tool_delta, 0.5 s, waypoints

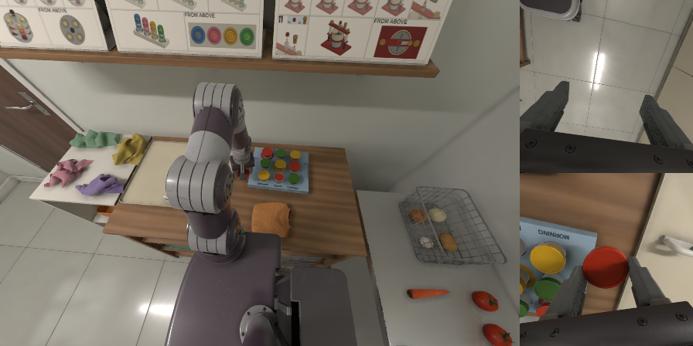R -76 712 462, -4 99 10, -96 -1 -27, 56. L -411 647 -474, 0 100 0, -7 0 -100, 94. Base. Head -86 57. Camera 839, 0 84 54, 100 0 0

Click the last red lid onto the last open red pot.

R532330495505494526489 L501500500500500500500 E501500
